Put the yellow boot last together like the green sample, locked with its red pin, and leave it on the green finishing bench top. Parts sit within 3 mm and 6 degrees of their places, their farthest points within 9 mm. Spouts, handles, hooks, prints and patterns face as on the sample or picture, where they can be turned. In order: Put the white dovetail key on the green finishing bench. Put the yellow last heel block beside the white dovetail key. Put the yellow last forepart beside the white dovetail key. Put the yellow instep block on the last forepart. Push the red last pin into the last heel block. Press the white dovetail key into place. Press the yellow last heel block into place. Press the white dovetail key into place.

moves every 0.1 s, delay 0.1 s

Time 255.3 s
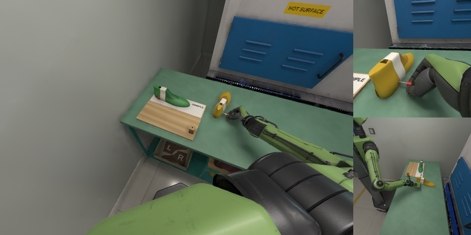C556 R579657362454580538551489585004t515531624i516557626m507544566r490542559e614590262

hold
R498500501
R498500501500500499500
R497500501501500499500
R497500501
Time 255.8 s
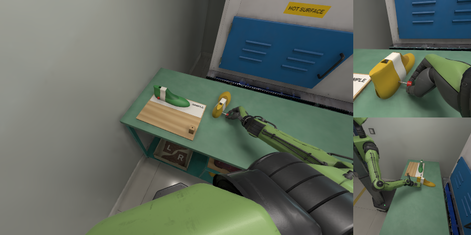C556 R578657363455580539551488585004t515531624i516557626m507544566r490542559e613592261

R497500501
R497500501
R497500502
R497499502501500499500
R497500501
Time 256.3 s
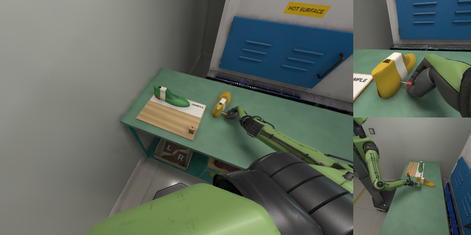C556 R577657364455580540551487585004t515531624i516557626m507544566r490542559e612594261

R497500501
hold
hold
hold
R498500500500502501500
R497500500499503501500
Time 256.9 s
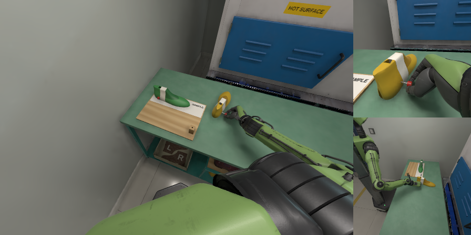C556 R576657364456580540551486585004t515531624i516557626m507544566r490542559e611595261

R496500500
R497500501500501500500
R497500501
R498500501
R498500501500500499500
